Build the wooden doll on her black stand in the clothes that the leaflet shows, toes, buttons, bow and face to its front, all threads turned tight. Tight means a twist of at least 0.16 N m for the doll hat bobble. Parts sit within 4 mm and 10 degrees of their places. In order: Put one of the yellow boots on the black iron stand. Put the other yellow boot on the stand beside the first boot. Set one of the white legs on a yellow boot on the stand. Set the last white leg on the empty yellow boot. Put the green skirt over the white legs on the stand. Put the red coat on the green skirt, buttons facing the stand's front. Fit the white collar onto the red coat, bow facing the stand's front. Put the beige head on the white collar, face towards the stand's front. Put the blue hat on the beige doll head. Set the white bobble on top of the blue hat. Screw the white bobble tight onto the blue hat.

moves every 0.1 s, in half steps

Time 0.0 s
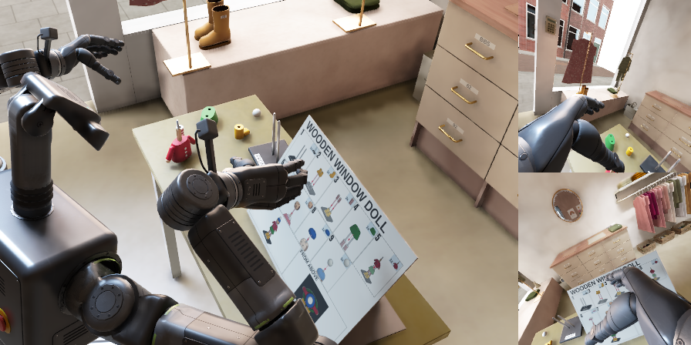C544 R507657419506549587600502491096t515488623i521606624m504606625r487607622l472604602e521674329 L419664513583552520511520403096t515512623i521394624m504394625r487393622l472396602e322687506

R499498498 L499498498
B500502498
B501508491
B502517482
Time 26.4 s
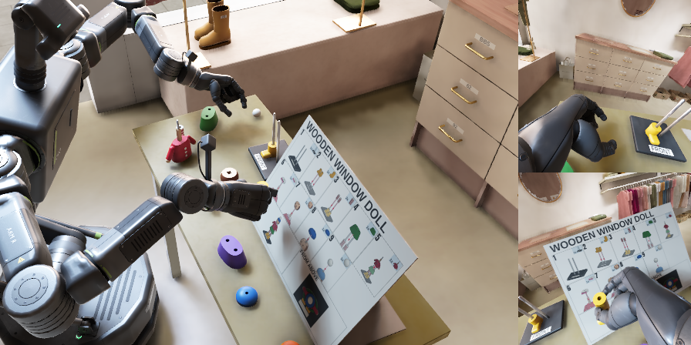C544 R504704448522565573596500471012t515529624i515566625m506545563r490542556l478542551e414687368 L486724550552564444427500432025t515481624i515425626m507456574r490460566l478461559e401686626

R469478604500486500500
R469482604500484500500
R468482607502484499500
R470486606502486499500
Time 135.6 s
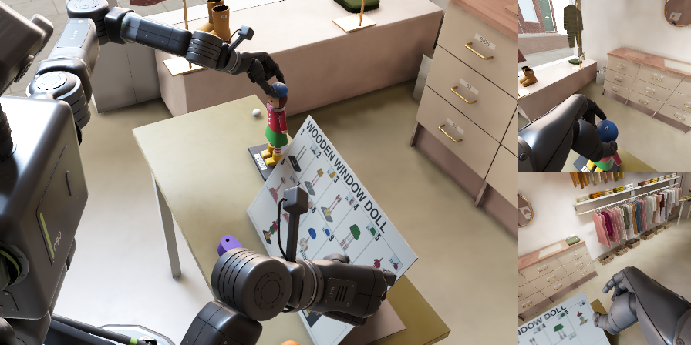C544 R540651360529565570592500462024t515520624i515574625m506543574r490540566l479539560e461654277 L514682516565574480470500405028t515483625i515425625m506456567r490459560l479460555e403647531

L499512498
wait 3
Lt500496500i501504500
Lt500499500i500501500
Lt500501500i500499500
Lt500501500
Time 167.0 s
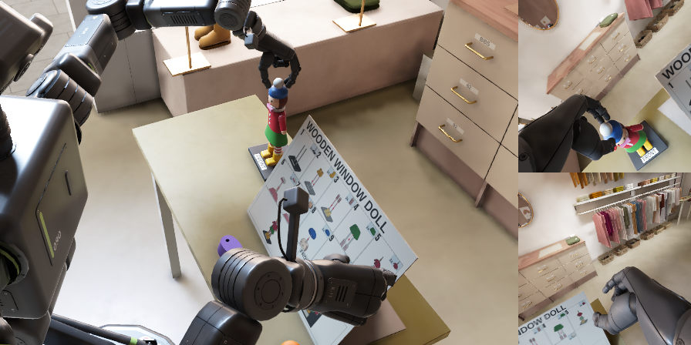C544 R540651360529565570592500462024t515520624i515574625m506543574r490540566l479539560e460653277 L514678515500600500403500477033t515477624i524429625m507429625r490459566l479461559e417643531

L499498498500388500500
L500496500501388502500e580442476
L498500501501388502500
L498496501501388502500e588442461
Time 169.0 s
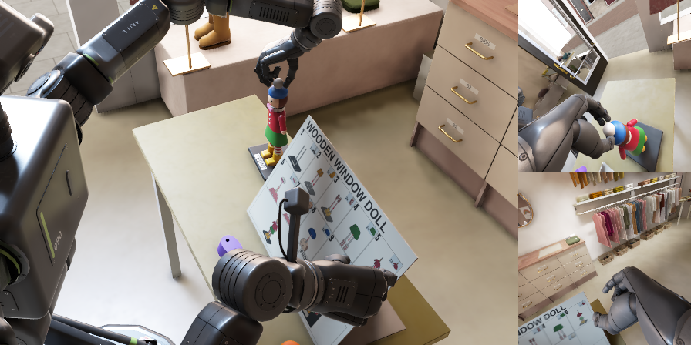C544 R540651360529565570592500462024t515520624i515574625m506543574r490540566l479539560e460653277 L514677515500600500595500469025t515473624i524434626m507434625r490459566l478461560e462617503

Lt500496500i500506500m500505500
Lt500496500i500505500m500505500
L498498501500502500500t500501500i500506500m500505500
L498498501500506500500i500500499m500505500
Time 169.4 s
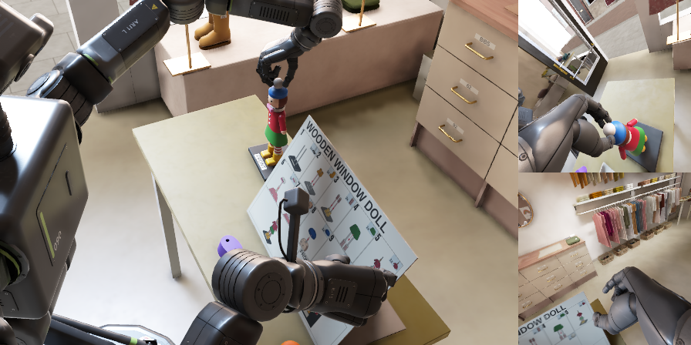C544 R540651360529565570592500462024t515520624i515574625m506543574r490540566l479539560e460653277 L514677515500600500595500468020t515474625i524438626m507439626r490459566l478461560e462617503

L497498499500512500500m500506500
L499498498500518500500t500497500i500503500m500501500
L499500498500526500500t501486496i499509498m499504497r500500499l501500499
L497504499500532500500t501479494i498512497m499507495r500500497l501500497
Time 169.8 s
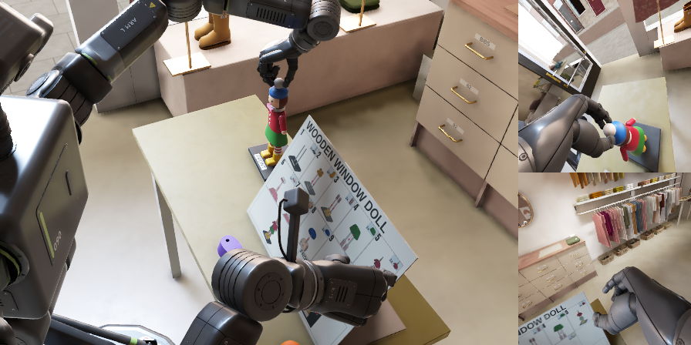C544 R540651360529565570592500462024t515520624i515574625m506543574r490540566l479539560e460653277 L514677515500600500589500455017t516472624i524439626m506441625r490459566l479461559e461616503

L497504499500538500500t501477493i498512496m499509495
L498504501500564500500t502475492i498513495m500510495r500500497l501500497e471500526
L500504500500594500500t502473490i497515494m500511495r500500497l501500497e452510546
L498504501499612498500t503470488i497517493m500513494
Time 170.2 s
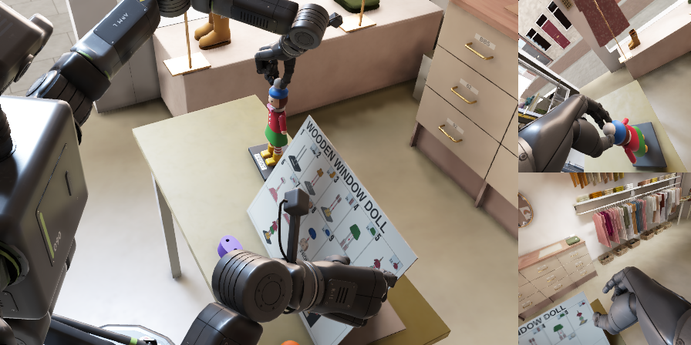C544 R540651359529565570592500462024t515520624i515574625m506543574r490540566l479539560e460653277 L514677515500600500556500417016t515471624i524439625m506442624r490460562l479461555e455616509

L499504498499616498500t503469487r500500497l500500498e427530563
L499504498500616500500i497518493r500499497l500500498e422556568
L501504497500616500500l500499498
L499504498500614500500r500499497l500499498e409574559
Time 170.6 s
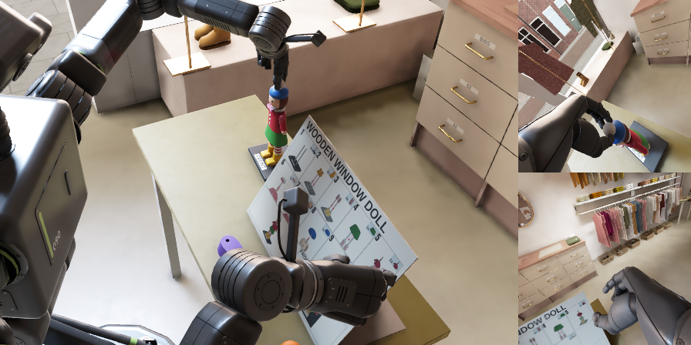C544 R540651360529565570592500462024t515520624i515574625m506543574r490540566l479539560e460653277 L514677515500600500479500402015t515470624i526439625m507441625r490459559l479460553e439624522

L499504498500616500500
L499504498500616500500
L498504496500616500500m498514493r500499499l500499499
L498504496500612500500
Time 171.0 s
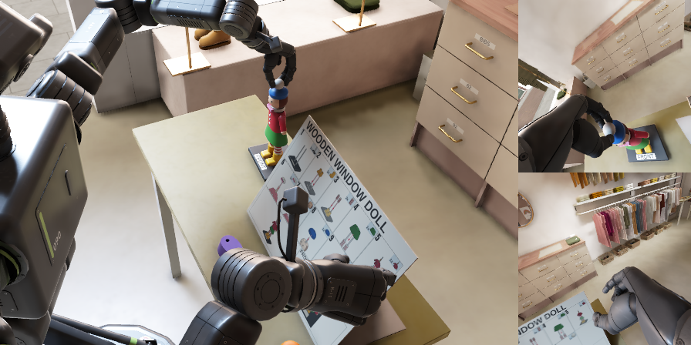C544 R540651360529565570592500462024t515520624i515574625m506543574r490540566l479539560e461653277 L514677515500600500416500446015t515470624i526440625m507441625r490458557l478459551e422638530

L498504496500608500500
L498504496500604500500
L498504496497602499500
L498504496497602499500
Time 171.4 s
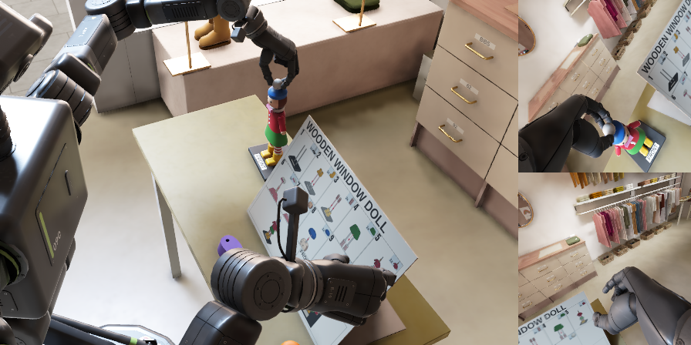C544 R540651360529565570592500462024t515520624i515574625m506543574r490540566l479539560e461653277 L514677515500600501400500507015t514471624i526440625m507441624r490458557l478459551e415644531

L498504496498600501500
L499504498500602500500t505470488i495518493r499499499l500499500
L497504499500608500500
L496504497500614500500
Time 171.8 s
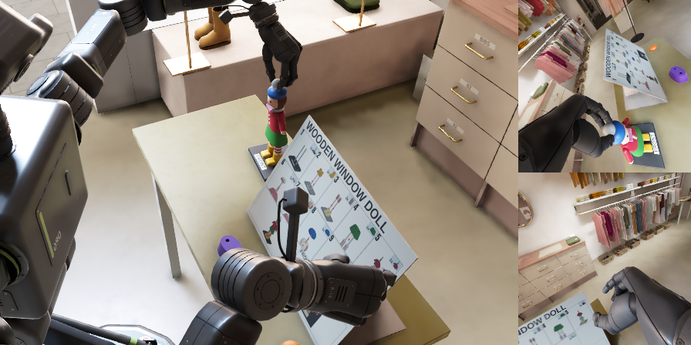C544 R540651360529565570592500462024t515520624i515574625m506543574r490540566l479539560e461653277 L514677515501600501437500577015t515471624i525439625m507442624r490457556l478458551e423640530

L498504496498616501500
L498504496499616503500
L496504497501616502500e618476445
L496504497501608502500
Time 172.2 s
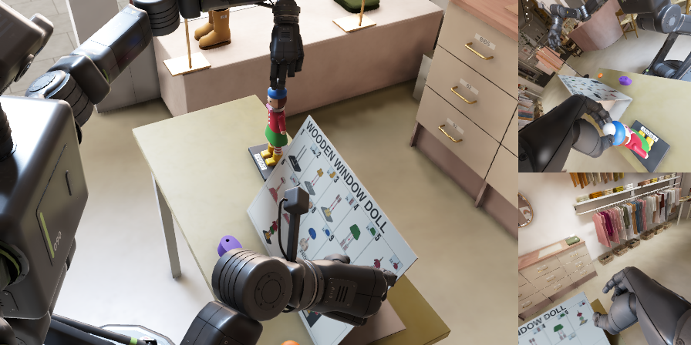C544 R540651360529565570592500461024t515520624i515574625m506543574r490540566l479539560e461653277 L514677515501600501511499599015t515471624i525439626m507442624r489457556l478458551e445634521

L495504498499582503500m499513494
L495504498499558503500
Re500500500 L496504500500546500500e538484469
L496504500500536500500e532470470
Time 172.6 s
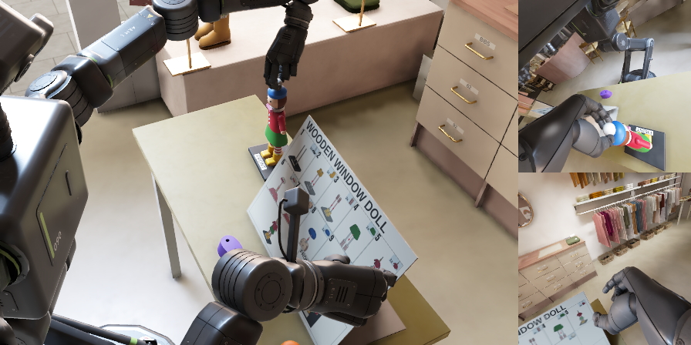C544 R540651360529565570592500462024t515520624i515574625m506543574r490540566l479539560e460653277 L514677514501600500550500587015t515471624i525439626m507442625r489457556l478458551e456632513

L496502500501520502500
hold
L498504501
hold
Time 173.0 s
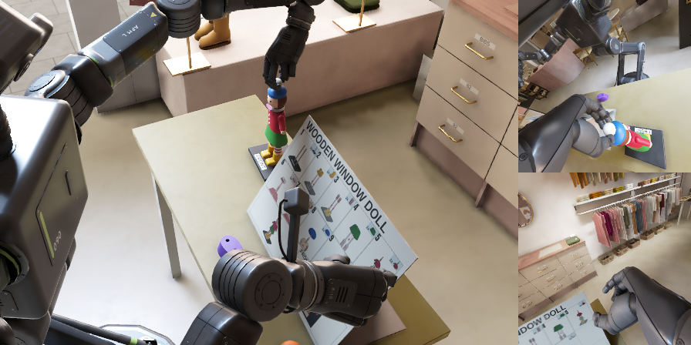C544 R540651360529565570592500462024t515520624i515574625m506543574r490540566l479539560e460653277 L514677514500600500554500584015t515471624i525439626m507442625r489457556l478458551e459629511

Lt505469488i495519492
Lt504475491i496516494m499510496
L497500499t501490497i499506498m499504498
L497496499t500501500i501500500m500499500
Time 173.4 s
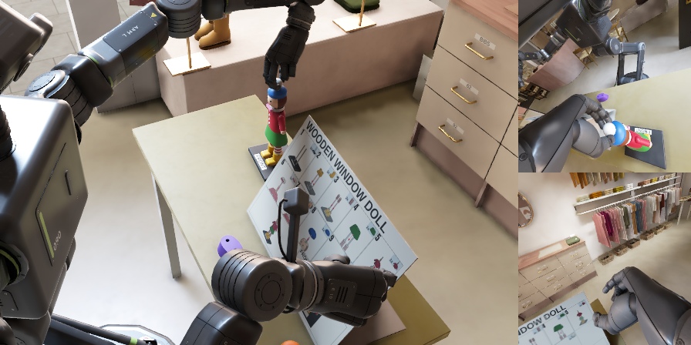C544 R540651359529565570592500462024t515520624i515574625m506543574r490540566l479539560e460653277 L514677514500600500554500584017t516472624i525439626m507441625r489457556l478458551e459629511

L497496499500498500500i501499500
L497496499500496500500t500501500i500498500m501498500
L497496499500490500500t500501500i500498500m500498500
L496496497500480500500t500504500i500494500m500494500r500500501l500500501
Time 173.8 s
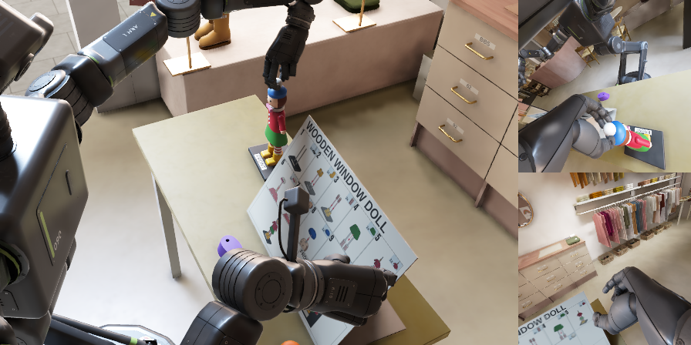C544 R540651360529565570592500462024t515520624i515574625m506543574r490540566l479539560e460653277 L514677515500600500550500587021t515474624i525436626m507438625r489457556l478458551e458629511

L496498497500448500500t500507500i499491499m500489500r500502504l501502503
L497498499500416500500t500505500i499494499m500491500r500501503l501503504e427518554
L498496501499394498500t500501500i499497500m499495500r500502506l500501503
L498496501499390498500r500500504l500500502
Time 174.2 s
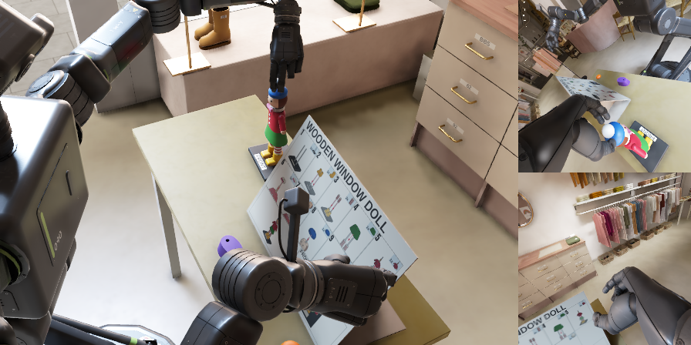C544 R540651360529565570592500462024t515520624i515574625m506543574r490540566l479539560e460653277 L514677515500600501504499600035t515479624i524429625m507429625r490459560l478460554e445632521

L499496498499388498500t500498500r500500504l500500502
L500496496499388498500r500500502
L500496496499390498500r500500502l501500502
L499496498499394498500r500500502
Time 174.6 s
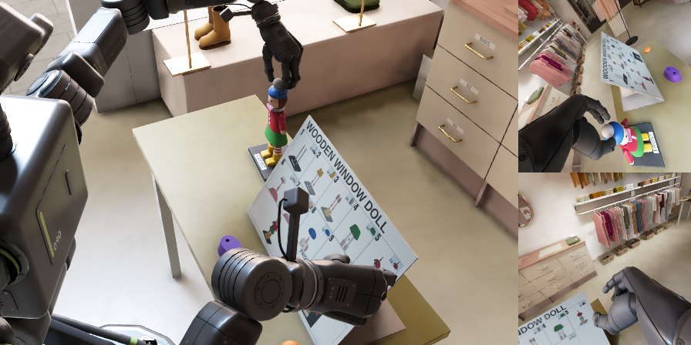C544 R540651360529565570592500462024t515520624i515574625m506543574r490540566l479539560e460653277 L514677515500600501427499568033t515477624i524429626m506429625r490459564l478460557e425638529

L499496498499396498500l501500502
L499496498499398498500r500501501
L499496498499398498500
L499498498500398500500l500500501
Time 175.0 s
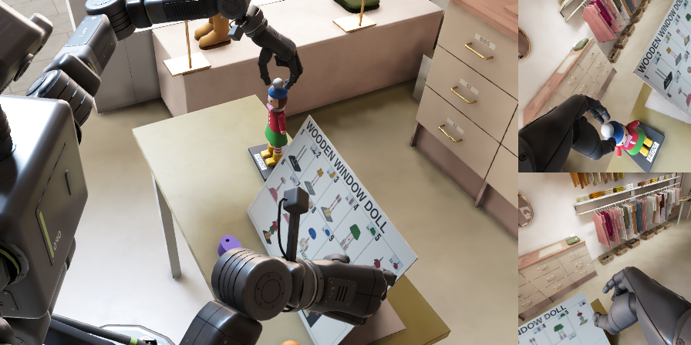C544 R540651360529565570592500462024t515520624i515574625m506543574r490540566l479539560e460653277 L514677515500600500401500513033t515477624i524429626m506429625r490460566l479460559e415644531

L499498498500396500500
Re499500498 L500496500500394500500l500501501e533468494
L500496500500392500500
L500494500500390500500
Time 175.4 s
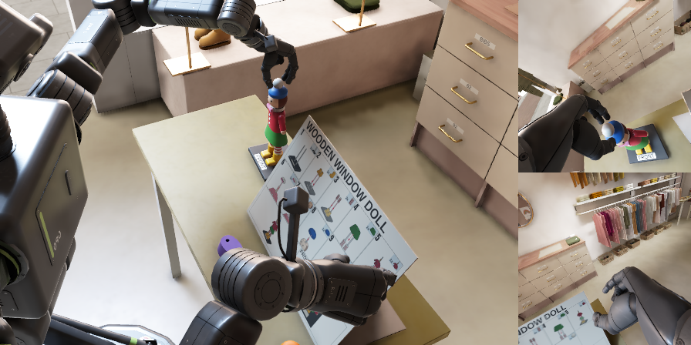C544 R540651360529565570592500462024t515520624i515574625m506543574r490540566l479539560e460653277 L514677515500600500417500444033t515477624i524429626m506429625r490460566l478461560e420639530

L499500498500388500500
L498498501501388502500e591442463
L497498499499388503500
L497498499499388503500e589452451
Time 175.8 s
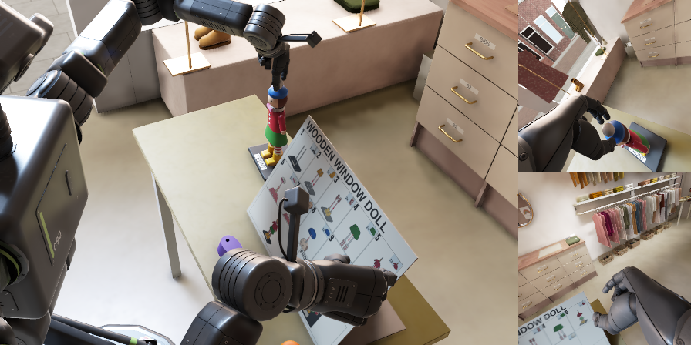C544 R540651360529565570592500462024t515520624i515574625m506543574r490540566l479539560e460653277 L514677515501600499489500401033t515477624i524429626m506429625r490460566l478461560e437629524

L496500497499388503500e587458446
L497498499501388502500
L496498497500388500500e570480448
L496498497500390500500e563474444
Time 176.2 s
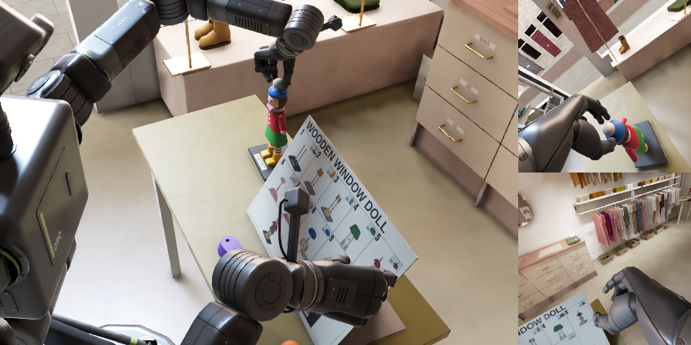C544 R540651360529565570592500462024t515520624i515574625m506543574r490540566l479539560e460653277 L514677515500600499562499422033t515477624i524429626m506429625r490460566l478461560e452623514

L496496497500396500500e554466443
L497494499500408500500e546470446
L497496499500432500500e535482459
L499496498500464500500
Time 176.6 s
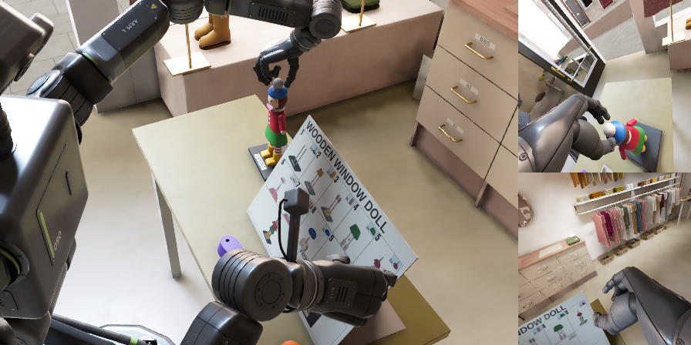C544 R540651360529565570592500462024t515520624i515574625m506543574r490540566l479539560e460653277 L514677515500600500595500468033t515477624i524429626m506429625r490460566l478461560e462617503

hold
hold
hold
hold
L497498499t500496500i500506500m500504500
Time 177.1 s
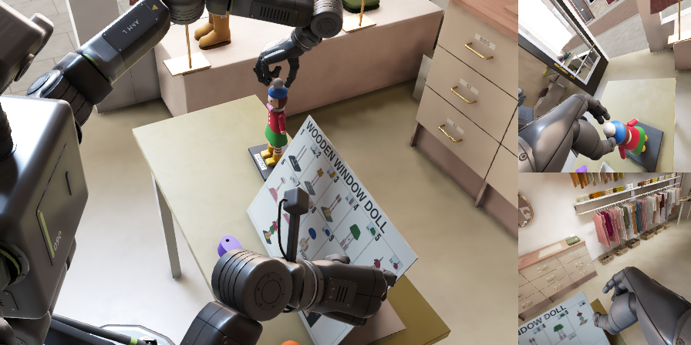C544 R540651360529565570592500462024t515520624i515574625m506543574r490540566l479539560e460653277 L514677515500600500595500470033t515477624i524429626m506429625r490460566l478461560e462617503

L496498502
Lt500496500i500506500m500504500
Lt500496500i500506499m500504500
L497498499500502500500i500506500m500504500
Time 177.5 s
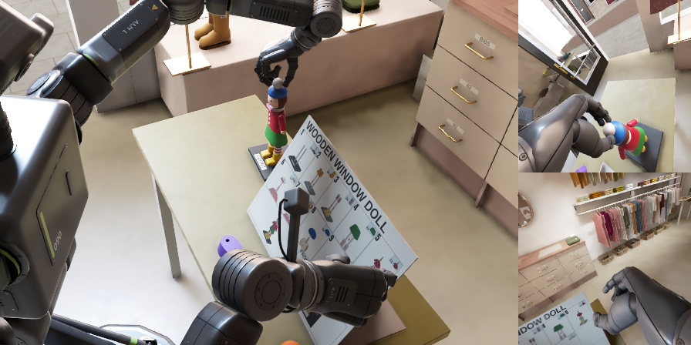C544 R540651360529565570592500462024t515520624i515574625m506543574r490540566l479539560e460653277 L514677515500600500595500469022t515473624i524437625m506434625r490460566l478461560e462617503

L497498499500504500500t500499500i500505500m500504500
L497498499500506500500t500501500i499500500m500504500
L497498499500510500500m500504501
L497500499500518500500m500504501
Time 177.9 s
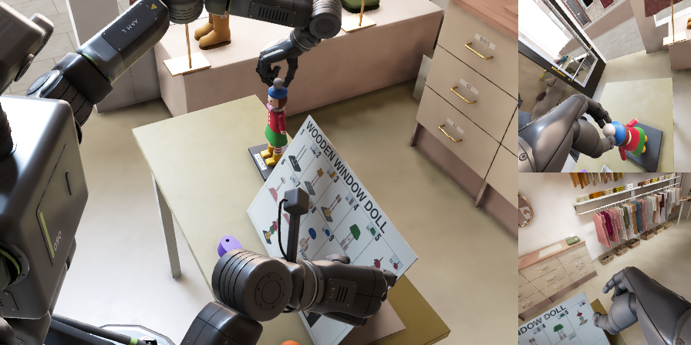C544 R540651360529565570592500462024t515520624i515574625m506543574r490540566l479539560e460653277 L514677515500600500593500464021t515474625i523437626m506439626r490460566l478461560e462617503

L497500499500526500500m500505500
L497502499500532500500t500487497i500506498m500505497r500500499l501499499
L499504498500538500500t501474492i499512496m500509495r500500497l501500497
L500504500499560498500t502466486i498516494m499512492e472498524
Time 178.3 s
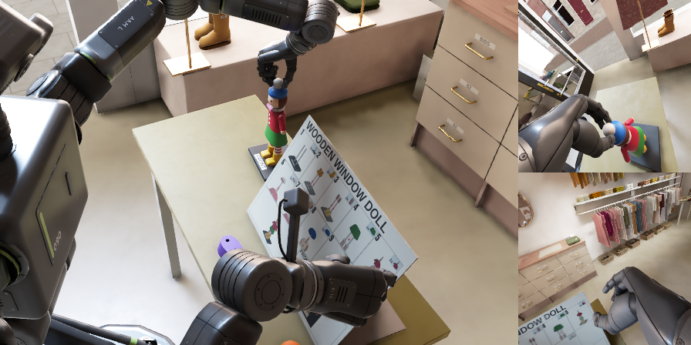C544 R540651359529565570592500462024t515520624i515574625m506543574r490540566l479539560e460653277 L514677515500600500582500443017t516471624i524439625m506441625r490460564l479461558e459616505

L500502500500582500500t502468487m499513493r500500497l501500497
L498502501500596500500i497517494m499514493r500500497l501499497e446512548
L499502498500600500500e439528557
L499502498499600498500r500500497l500500498
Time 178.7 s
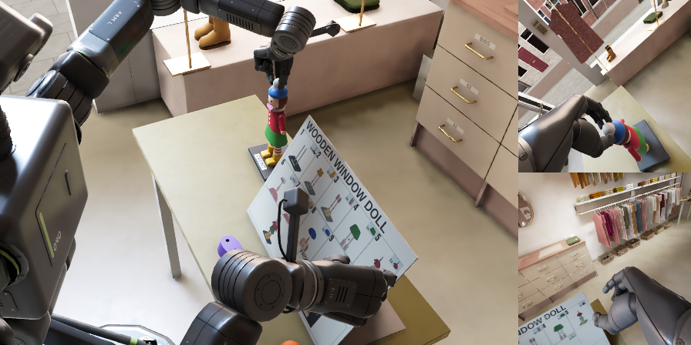C544 R540651359529565570592500462024t515520624i515574625m506543574r490540566l479539560e460653277 L514678515500600500530500404015t516470624i525439625m505441624r490460561l479460555e449618514

L499502498499600498500r500499497l500500498e429548558
L499502498500590500500e433560553
L497502499502574499500
L499502498502544499500r500499498l500499498
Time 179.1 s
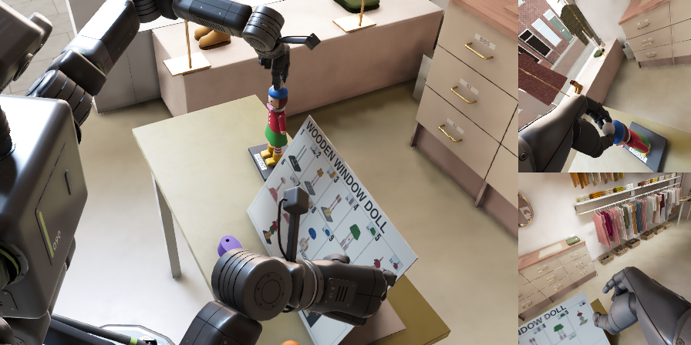C544 R540651360529565570592500462024t515520624i515574625m506543574r490540566l479539560e460653277 L514678515500600500473500404015t516470624i525439625m505441624r490459558l479460553e436627524

L499502498500518500500
hold
Lt501470488r500499499l500499499
hold
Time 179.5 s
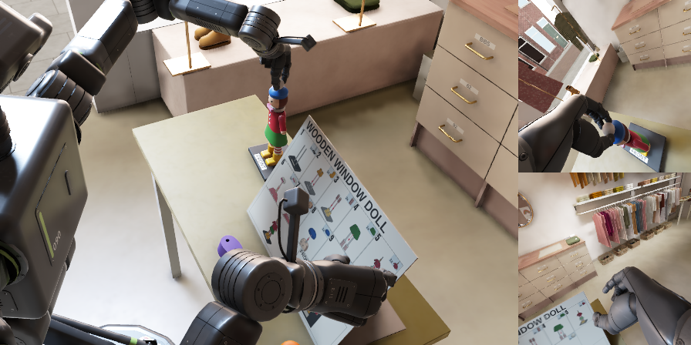C544 R540651360529565570592500462024t515520624i515574625m506543574r490540566l479539560e460653277 L514678515500600500469501405015t516470624i525439625m505441624r490459557l478459551e434628525

L497502499498512501500
L497502499498536501500e468530517
L497502499500556500500
L497502499500564500500
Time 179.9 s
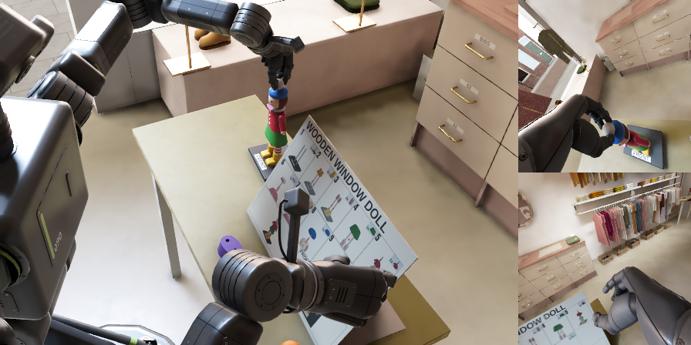C544 R540651360529565570592500462024t515520624i515574625m506543574r490540566l479539560e461653277 L514678515500600500450500413015t516470624i525439625m505441624r490458556l478458551e430633527

L498502496500562500500
L496502497500554500500
L496502497500538500500
hold
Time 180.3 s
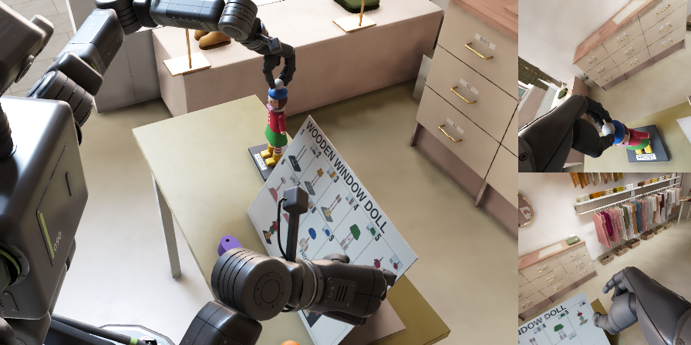C544 R540651360529565570592500462024t515520624i515574625m506543574r490540566l479539560e461653277 L514678515500600501422501437015t516470624i525439625m505441624r490458556l478458551e422639530

L499502498498506501500i496518493m500513494r499499500
hold
hold
L498502496500524500500
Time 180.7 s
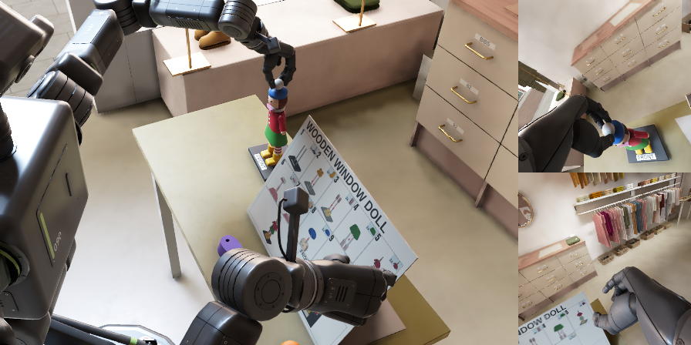C544 R540651360529565570592500462024t515520624i515574625m506543574r490540566l479539560e461653277 L514678515500600500420500440016t516470624i524439625m506441625r490457556l478458551e421640530

L498502496500550500500
L496502497500564500500
L496502497498564501500
L499502498498558501500
